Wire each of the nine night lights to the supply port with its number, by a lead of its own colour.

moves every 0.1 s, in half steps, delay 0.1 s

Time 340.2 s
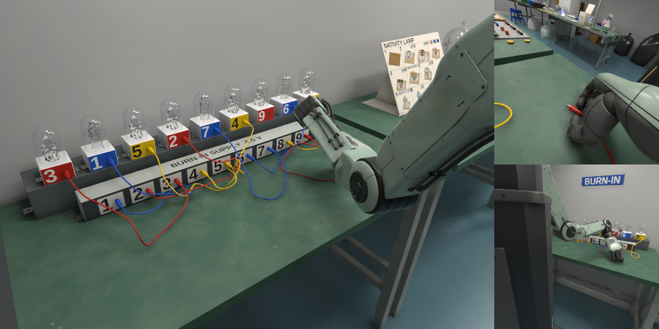C531 R583641470517593531588500452009t523536628i524577631m508552590r487549580e565590380

R498504499i501495500
Ri500495500
Rt499501500i500495500
Rt499503500i500495500
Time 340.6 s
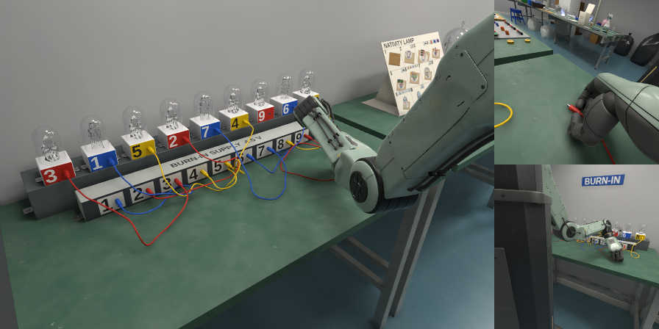C531 R583641470517593532587500452003t523540628i524570631m508552590r487549580e565590380

Rt499499501i500499500
Rt500506497i501494496m500500498r500500498
Rt502513493i503488492m500499496r500500496
Rt503518490i504483489
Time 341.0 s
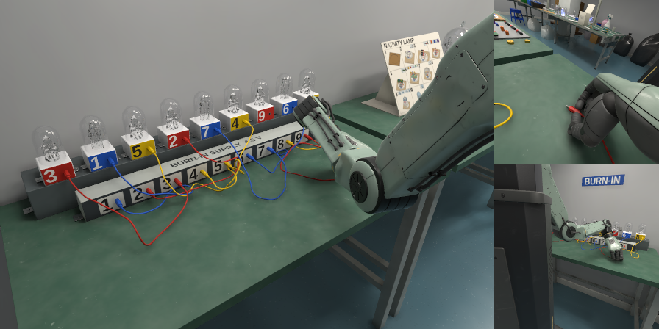C531 R583641470517593531588500452000t522541627i525567630m508552589r487549579e565590380

Rt502515493i502486492m500500496r500500496
Rt502517493i502484491m500500496r500500497
Rt503518492i503483491m500500496r500500497
Rt503518491i501483490m500500496r500501497
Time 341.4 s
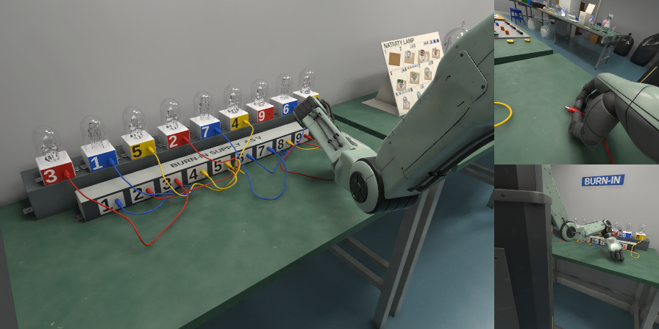C531 R583641470517593531588500452000t522543627i527566630m508552584r487549574e565590380

Rm500500496r500501497
hold
R500500500m500501497r500501497
R500486500
